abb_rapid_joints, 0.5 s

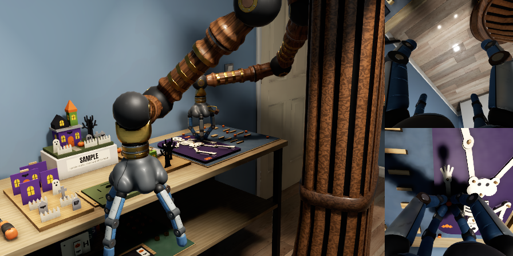R joints 65 58 -102 99 56 -84 7, 620 -329 49, 0 0 -100, 84 54 0, 17, tips 0 -19 178, 19 0 178, 0 18 178, -18 0 178. L joints -2 51 105 127 -50 -102 -35, 217 618 127, 0 0 -100, 0 -100 0, 195, tips 0 110 179, 110 0 179, 0 -110 179, -110 0 179. Torso joints 480. Base. Camera -286 1164 559, 52 -81 -26, -85 -53 -4
T_ROB_R: MoveAbsJ [64.5,58.2,-102.2,99.1,56.3,-84.3,7.3], vmax, fine, tool0;
T_ROB_R: g_MoveTo 17.4;
T_ROB_R: Set_thumb [0.0,-19.0,178.4];
T_ROB_R: Set_index [18.7,0.2,178.2];
T_ROB_R: Set_middle [0.0,18.0,178.2];
T_ROB_R: Set_ring [-18.4,0.1,178.2];
T_ROB_L: MoveAbsJ [-2.4,51.4,105.3,126.7,-50.4,-102.0,-35.4], vmax, fine, tool0;
T_ROB_L: g_MoveTo 195.4;
T_ROB_L: Set_thumb [0.0,109.7,178.8];
T_ROB_L: Set_index [109.7,0.0,178.8];
T_ROB_L: Set_middle [0.0,-109.8,178.8];
T_ROB_L: Set_ring [-109.8,0.0,178.8];
Set_torso [480.2];
Set_base [0.0,0.0,0.0];

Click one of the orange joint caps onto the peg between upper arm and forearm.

T_ROB_R: MoveAbsJ [64.6,58.4,-101.8,99.7,56.5,-84.8,7.4], vmax, fine, tool0;
T_ROB_R: g_MoveTo 0.0;
T_ROB_R: Set_thumb [0.0,-9.5,179.0];
T_ROB_R: Set_index [10.3,0.2,178.9];
T_ROB_R: Set_middle [0.0,9.3,179.1];
T_ROB_R: Set_ring [-10.1,0.1,178.9];
Set_base [0.0,-0.1,0.0];
